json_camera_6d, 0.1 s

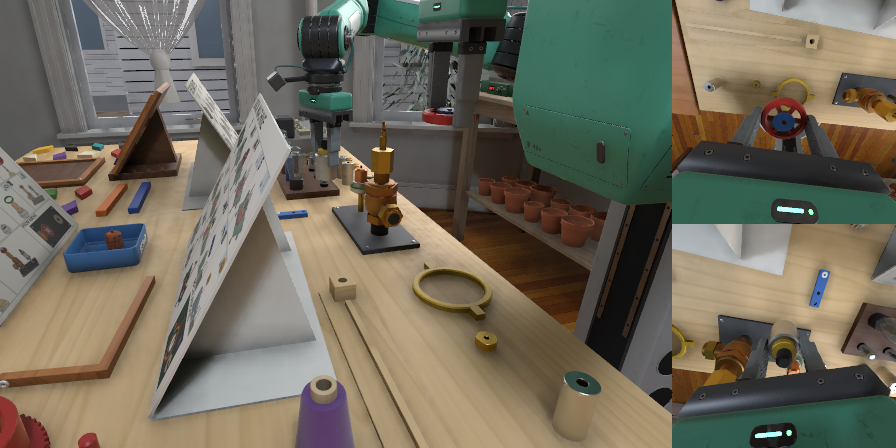R -20 -128 810, 1 92 40, -58 -32 75, 40. L 129 -129 483, 1 92 39, -20 -39 90, 59. Base. Camera 344, 0 -92 -40
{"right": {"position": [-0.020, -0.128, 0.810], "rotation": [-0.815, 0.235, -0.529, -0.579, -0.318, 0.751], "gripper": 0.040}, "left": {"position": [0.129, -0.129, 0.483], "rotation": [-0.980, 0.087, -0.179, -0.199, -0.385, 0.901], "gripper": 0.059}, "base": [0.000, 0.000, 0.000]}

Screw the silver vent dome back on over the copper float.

{"right": {"position": [0.019, -0.160, 0.828], "rotation": [-0.709, 0.283, -0.646, -0.706, -0.277, 0.652], "gripper": 0.030}, "left": {"position": [0.130, -0.130, 0.484], "rotation": [-0.980, 0.086, -0.179, -0.199, -0.384, 0.902], "gripper": 0.049}, "base": [0.000, 0.000, 0.000]}
